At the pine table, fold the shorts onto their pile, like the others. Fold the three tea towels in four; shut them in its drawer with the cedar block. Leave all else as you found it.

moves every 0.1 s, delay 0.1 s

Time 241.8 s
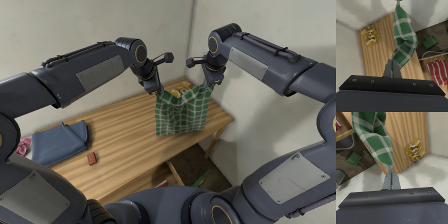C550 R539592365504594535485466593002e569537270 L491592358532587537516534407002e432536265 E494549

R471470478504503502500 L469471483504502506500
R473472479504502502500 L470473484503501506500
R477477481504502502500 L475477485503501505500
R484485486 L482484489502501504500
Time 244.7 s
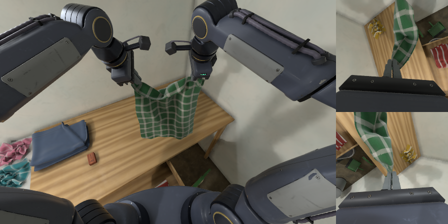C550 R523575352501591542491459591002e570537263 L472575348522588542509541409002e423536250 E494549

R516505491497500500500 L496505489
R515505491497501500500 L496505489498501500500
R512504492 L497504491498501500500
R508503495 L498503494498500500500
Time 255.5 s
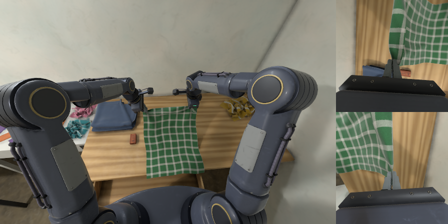C550 R530644381503597525491475596002e557549301 L467644375524593526509525404002e433550292 E494549

R498508512 L498507511
R499505507501500500500 L499505507
hold
L500501499
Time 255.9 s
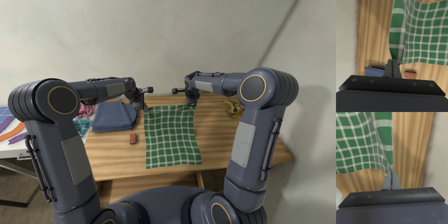C550 R530647386503597526491475596002e556552304 L466647380524593527509525404002e434552295 E494549

hold
hold
R500501499
hold
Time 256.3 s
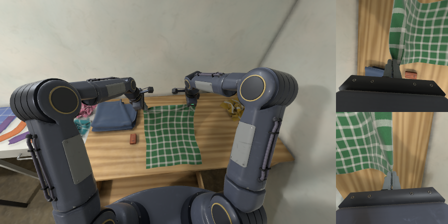C550 R530647386503596526491474596002e556552304 L466647380524593527509525404002e434552295 E494549

L499500498
hold
hold
L500500498
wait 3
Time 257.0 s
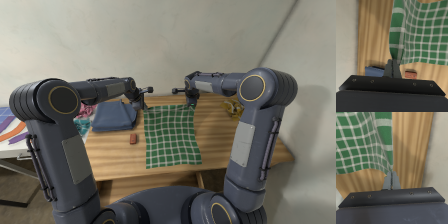C550 R530647386503596526491474596002e556552304 L466647380524593527509525404002e433552295 E494549

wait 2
R500501495 L500501496
R501503492 L500503492
R502505486499500500500 L501506487
R502508480 L502509483499500500500
R503511475498500500500 L502512478498500500500
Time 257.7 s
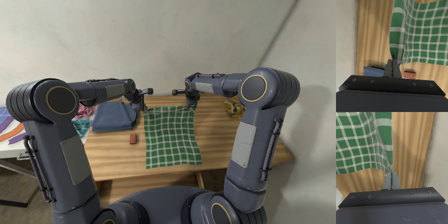C550 R530649383503597525491475596002e557550302 L466648377524593527509525404002e433551294 E494549

R503514473497500500500 L502514475497500500500
R503516473497500500500 L502516474497500500500
R503518473498500499500 L502517474497499501500
R503519474498500499500 L502519474497499501500
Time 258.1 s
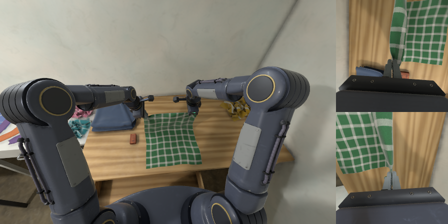C550 R531655372503598522491478597002e557549300 L467654367524594523509522403002e433550292 E494549

R503519475497500500500 L502519475498500501500
R503520476497499500500 L502521475498500500500
R503520476 L503521475497500501500
R502520476498500500500 L502521476497500501500
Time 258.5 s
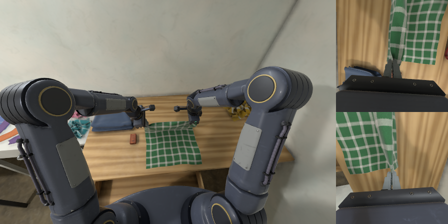C550 R532662363503598519491482598002e557548300 L468662358523595520510519402002e433550292 E494549

R502522475497500500500 L502522476497500501500
R502522477496500500500 L502521477497500501500
R503522477496500500500 L502522477496500501500
R503522477497500500500 L502522477496500501500
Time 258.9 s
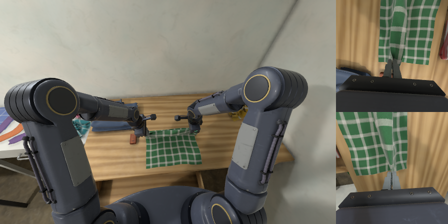C550 R533671354503599514491486599002e556550302 L469671349522596516509515401002e435551294 E494549

R502523476497500500500 L502523477497500501500
R502522477497500500500 L502522477497500501500
R502521478497500500500 L502521478497499501500
R502519481497500500500 L502518481497499501500
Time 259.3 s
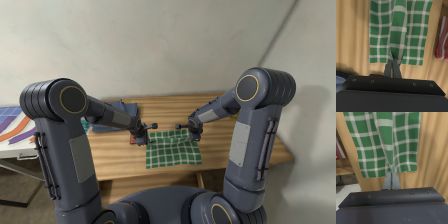C550 R534680345503599510491490599002e553552306 L470680340521597512509510401002e438554298 E494549

R502516484497500500500 L501516484497500501500
R501515485497500501500 L501515485497500501500
R501515484 L501515485497500501500
R502515484498500501500 L501515486498500501500
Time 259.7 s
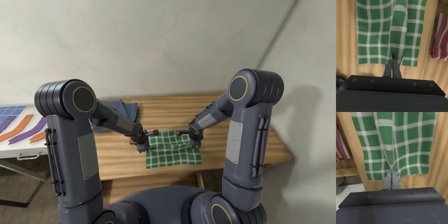C550 R534687339502600506491494599002e551555309 L470687334519598508510506401002e441557302 E494549

R502515485498500500500 L501515486498500501500
R502515485497500500500 L502514485497500501500
R501515485497499500500 L501514486497500501500
R501514487498500501500 L501513487498500501500
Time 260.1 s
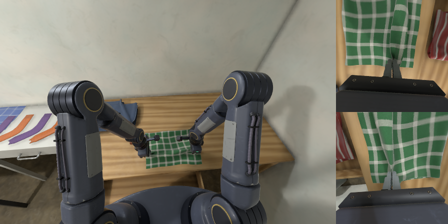C550 R535693333501600503491498600002e548558313 L471692328518598504510502400002e443560305 E494549

R501512488498500501500 L501512488498500501500
R501509490 L501508491
R501506493 L500506494
hold
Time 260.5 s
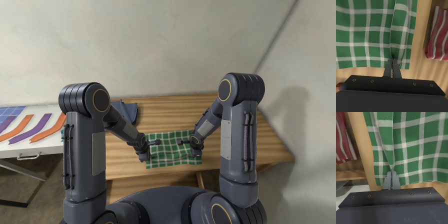C550 R536696329500600500491500600002e547561315 L471696325517598502510500400002e445562307 E494549

hold
R500501498
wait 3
R500503498 L500502498
R500504498 L500504498
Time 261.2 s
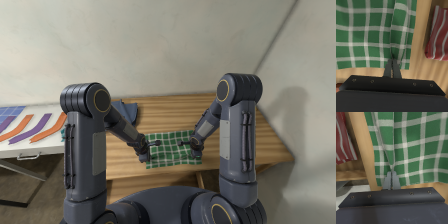C550 R536697329500600500491500600002e547561315 L471697324517598502510500400002e445563307 E494549

R500506499 L500506498
R500507499500500500514 L499507499500500500515
R500507498500500500505 L500507498500500500504
R500507496500500500510 L500507497500500500509
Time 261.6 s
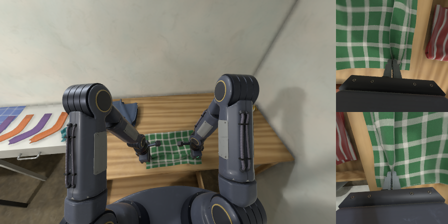C550 R536699329500600500491500600002e546563316 L471698324517598502510500400002e445564308 E494549

R500506495 L500507496
R500504494500500500510 L501502496
R500504496 L501502495500500500507
R500503494500500500505 L501502494500500500511
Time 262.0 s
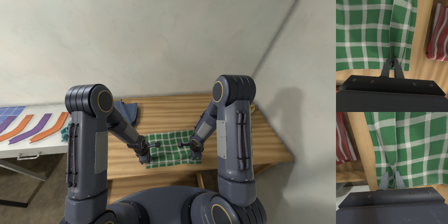C550 R536700328500600500491500600018e544563317 L471700324517598502510500400011e446565309 E494549

R501503493 L501502494
R501504494500500499505 L501502494500500500505
R501503493 L501502494
R500503493499500500505 L500502494500500500506
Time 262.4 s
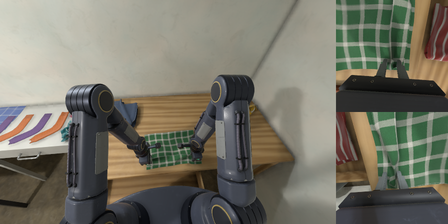C550 R536700326500600501491499600028e542563317 L472700322517598502510501400027e446565309 E494549

R500503493 L500502494
R500503493500499500510 L501502493499501500510
R501503493 L501502493
R500502494 L501501494500500500503
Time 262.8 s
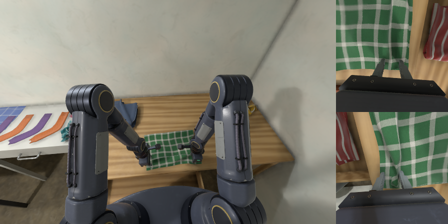C550 R536700325500600501491499600043e541563316 L472699320517598502509500400042e447565309 E494549

R500497493 L500496495
R500491494499500499503 L501490495
R500485495 L501485496
R500482497500501500503 L501483497500501500504
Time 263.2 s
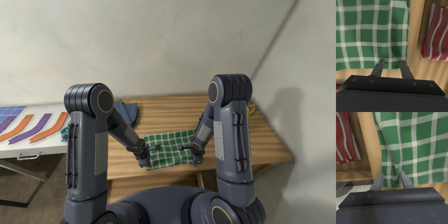C550 R536697323500600500491500600046e543559313 L472697318517598502510500400045e447561306 E494549

R500480498500504501500 L500480499500503500500
R501476499500509502503 L499476500500506501503e494485485
R503473500500514502500 L498473502500509501500e493484483
R506472501501516503503e527485479 L498472505500511501503e490487485
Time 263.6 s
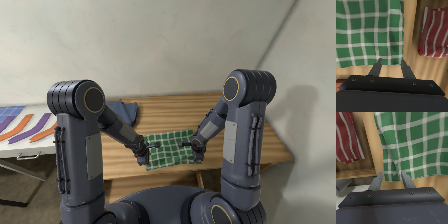C550 R536688323498600500499500600052e553552305 L472688319517599501504500400052e445553298 E494549

R509472503501517503500e526487478 L496472510500512501500e486490487
R511475505500517503503 L495476514500512501503e486495492
R514480508500518503500 L494480518500511501500e487500498
R516484509500517503500 L493483521500511501500e488503503
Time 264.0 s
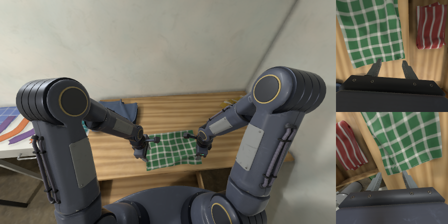C550 R540676325494600502524500597058e563545293 L470676324515599498487500401058e439548292 E494549

R515490509501514502500 L494489519500509501500e491506508
R511494508501510501500 L495494515501507501500
R506498504500506500500 L497498508
R502500500500502500503 L499500503500502500503
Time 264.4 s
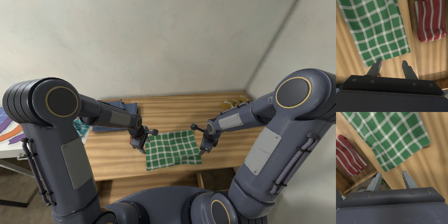C550 R546672329492600504541500591058e567544290 L468672331514599497475500403058e437549292 E494549

L500501499
L500501498500500500500
hold
hold
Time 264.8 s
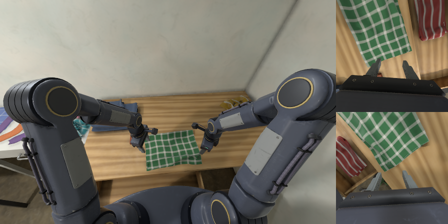C550 R546672329492600504542500591061e567544290 L468672331514599496475500403061e437549292 E494549

L500500499
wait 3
R497501498500502500500 L502501502501502500500
R494501497500504500500 L504501507501504501500
R488502495500507500500 L508501514501508501500
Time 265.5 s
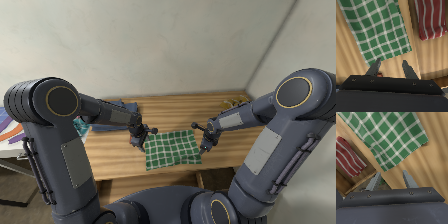C550 R545672329492600504543500590061e567544290 L468672332514599497473500404061e437549292 E494549

R483503494501510500497 L512502520500512501497
R479504492501514500500 L516503525501515501500
R477505492500516500500 L518504528501518501500
R477507492500516501500 L518504527501518502500
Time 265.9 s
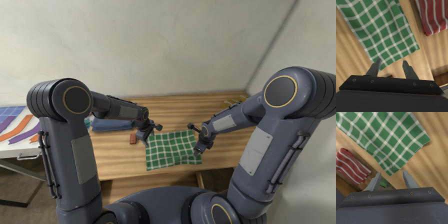C550 R537673326493600506559500580058e558543292 L475673343511599495453501412061e441555299 E494549

R476508492500516501500 L518505526501519502500
R478508493501516500500 L518506523502518501500
R478509493501516500500 L518506521502518501500
R478509494500516500500 L518507518502518501500
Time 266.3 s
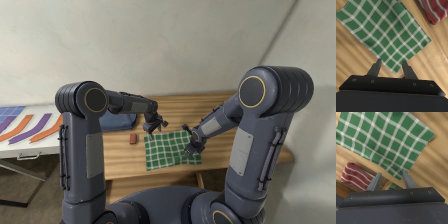C550 R528677324494599508577500564058e545544294 L482675354507600494431500427058e446562307 E494549

R479510495500516501500 L518507515502518502500
R479510496501516501500 L519509512502519501500
R479510495501515500500 L520509510501519501500
R477511496500515500500 L521512509501519500500
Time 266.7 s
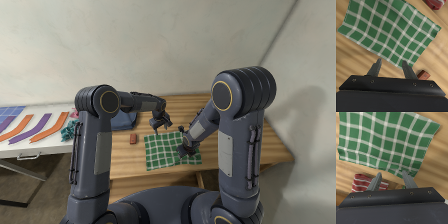C550 R520680323495599510588500548058e535546296 L489678359504600494416500445058e450567310 E494549

R477512496500515500500 L522514509501518500500
R479514496500516500500 L521518508501518500500
R480516496500516500500 L520520506501519500500
R485519497500515500500 L515523505501519500500
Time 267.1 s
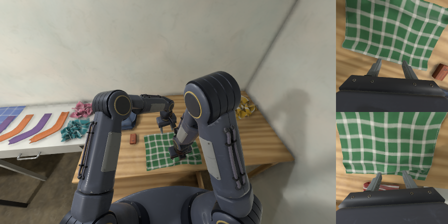C550 R512685322498599510596499527058e521549296 L498684363502600494405500469058e456576315 E494549

R489520498500514501500 L511524503501517500500
R494520498500510501500 L505523501501511500500
R498520498 L502521499501506500500
R500518498500502500500 L500518499
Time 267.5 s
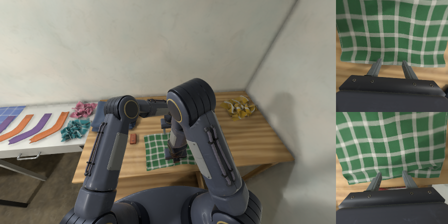C550 R508694321499599510600500510058e511558301 L502694365500600495401500490058e460586319 E494549

R500516498 L499516498
R500511499 L499511499
R500508499 L500508498
R500506499501499500497 L500506498500500500497
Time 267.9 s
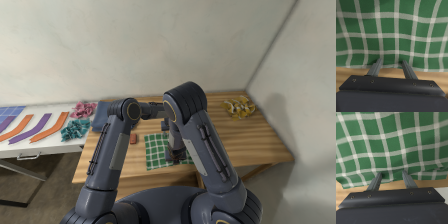C550 R508699321499599510600500509058e509562304 L502699365501600495400500490058e461589321 E494549

R500505499 L500506498
R500504499500500500500 L499504499
R500505499
L500503499
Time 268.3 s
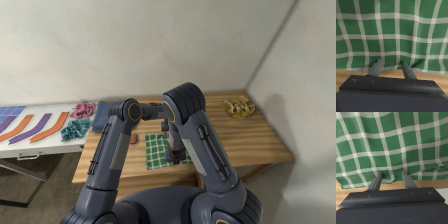C550 R508700322499599510600500509056e508563305 L502700365501600494400500490055e461590321 E494549

hold
hold
L499503498501500500503
hold
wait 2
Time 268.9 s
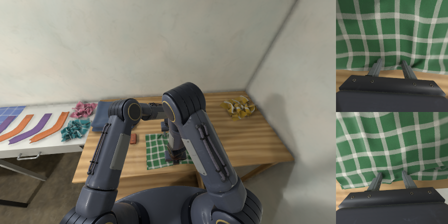C550 R508700322499599510600500509056e508563305 L502700365501600495400500490055e461590321 E494549

L500503499500500500503
R500505499500500500492 L500503499500500500490
L500503498500500500490
L500503498500500500490
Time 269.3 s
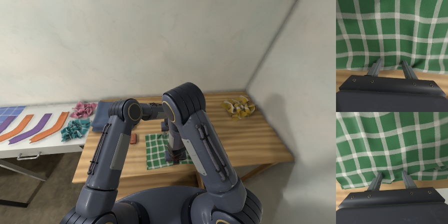C550 R508700322500599510600500509051e508563305 L502700365501600495400500490058e461590321 E494549

hold
hold
hold
R500505499501500500493 L499503498500501500493
hold
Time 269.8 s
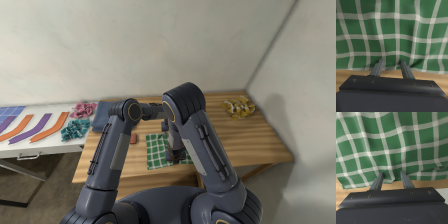C550 R508700322499599510600500509043e508563305 L502700365501600495400500490048e461590321 E494549

hold
L500503498499500500504
hold
hold
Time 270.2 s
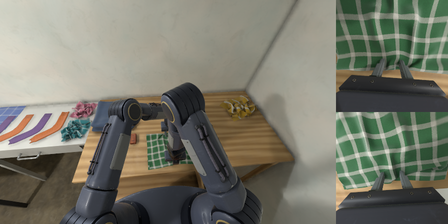C550 R508700322500599511600499509042e508563305 L502700365500600495400500491042e461590321 E494549

hold
R500505498500500501492 L500503498500500500492
hold
R500505498500500500492 L500503498500500500492
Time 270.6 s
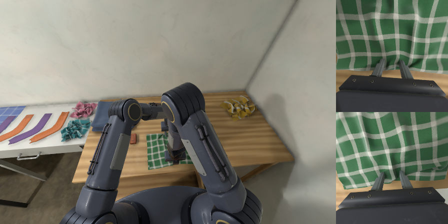C550 R508700322499599511600500509042e508563305 L502700365501600495400500491042e461590321 E494549

hold
hold
hold
R500505499500500501492 L500503498500500500492
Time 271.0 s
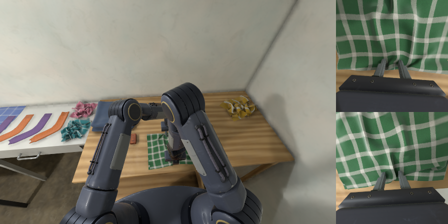C550 R508700322500599511600499509035e508563305 L502700365501600495400500491035e461590321 E494549

hold
hold
hold
R500505498500499500492 L500503498500500500492
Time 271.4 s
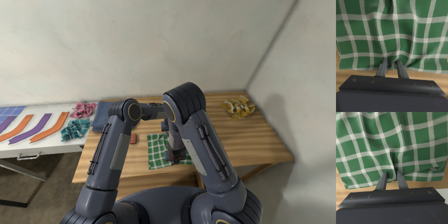C550 R508700322499599511600500509027e509563305 L502700365501600495400500491028e461590321 E494549

hold
hold
hold
R500505498500500500492 L499503498500500500492
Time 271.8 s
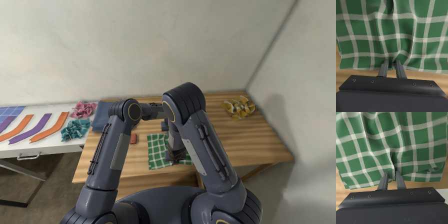C550 R508700322499599511600500509020e508563305 L502700365501600495400500491020e461590321 E494549

hold
L499503498
hold
R500505498500500500493 L499503498500500500493
R500505498500500500493
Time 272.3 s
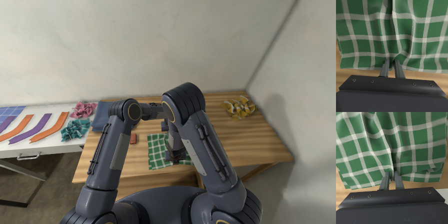C550 R508700322499599511600500509008e508563305 L502700365501600495400500491012e461590321 E494549

hold
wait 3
R500501499500500500505 L500500498500500500500
hold
R501501499500500500503
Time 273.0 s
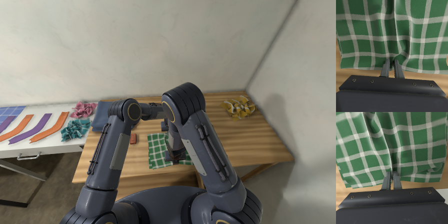C550 R507699322499599511600500509006e508563304 L502699365501600495400501490011e460590321 E494549

L500503498
hold
hold
R500502498500500500497
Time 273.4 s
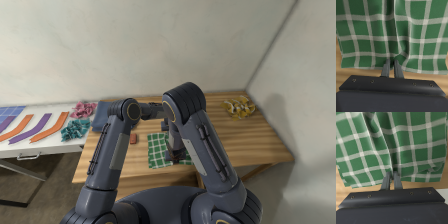C550 R508699322499599511600500509009e509563304 L502699365501600495400501490011e460590321 E494549

hold
R500502498500500500503
R500502498500500500495 L500503498500500500495
hold
hold
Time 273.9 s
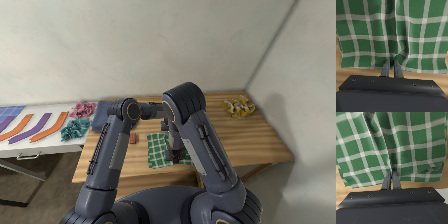C550 R508699322499599511600500509005e508563304 L502699365501600495400501490011e460590321 E494549

hold
L499503498500500500495
L499504498500500500495
hold
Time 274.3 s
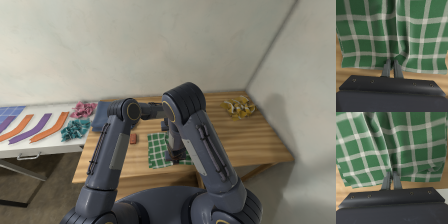C550 R508699322499599511600500509005e508563305 L502699365502600495401501490008e460590321 E494549

hold
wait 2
R500500498 L499502497
R500497498 L499500497
R500492498 L500495497
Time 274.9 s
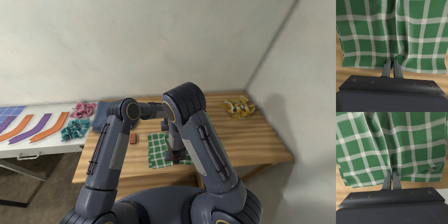C550 R508699322499599511600500509004e508563304 L502698365502600495401502490007e460589321 E494549

R500487498 L500489498
R500483498 L500484498501501501500
R500480498 L500480498
R500479498 L501479498500500501500
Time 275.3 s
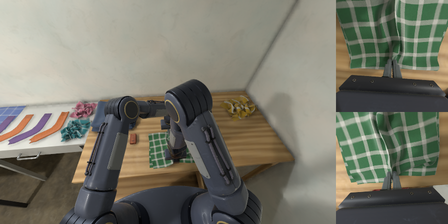C550 R508692321499599511600500509004e511556299 L502692364501600495400501491003e459585319 E494549

R500480498 L500479499
R500482498 L500481499500500500490
R500485498 L500484499
R500489498 L500489499
